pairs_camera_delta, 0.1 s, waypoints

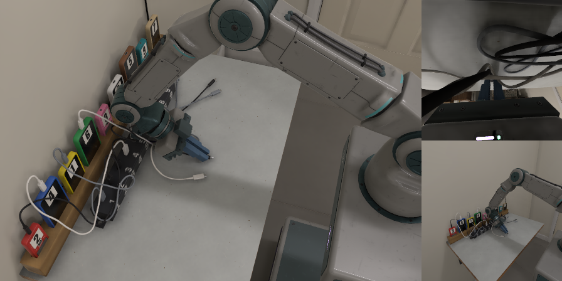R -19 33 1054, 71 50 50, 17 -80 58, 7. Base. Camera 891, -1 -58 -81

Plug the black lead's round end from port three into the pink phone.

position x=+1 y=-3 z=-2 rotation rx=+0.1 ry=+0.1 rz=+0.8 grip=-7 | base forward=+0 left=+0 turn_left=+0.0
